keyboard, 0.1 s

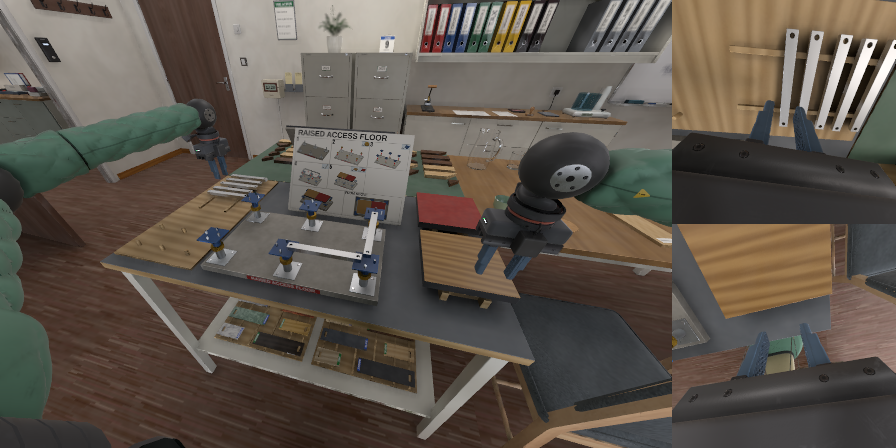R 308 330 295, 0 100 0, 97 0 -24, 42. L -439 358 799, 0 100 -1, 38 0 93, 27. Base. Camera 453, 0 60 80, 100 0 0

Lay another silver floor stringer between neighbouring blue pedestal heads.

L> a3 f14 w2 q3
